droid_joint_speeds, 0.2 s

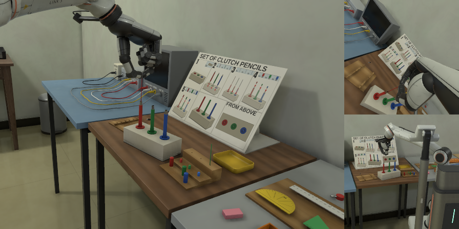R joints -54 -4 84 -54 79 8, 466 372 213, 19 -14 -97, 91 41 12, 0, tips 25 56 154, 27 75 157, 9 63 94, -14 59 85, -31 58 76. Torso joints 162. Camera 249 -454 388, 34 89 -32, 94 -34 6

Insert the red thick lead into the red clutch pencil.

[0.00, -0.01, 0.04, 0.01, -0.04, 0.03, 1.00, 0.000, 0.000, 0.000, 0.000, 0.000, 0.000, 0.000, 0.000, 0.000, 0.000, 0.000, 0.000, 0.000, 0.000, 0.000, 0.000]
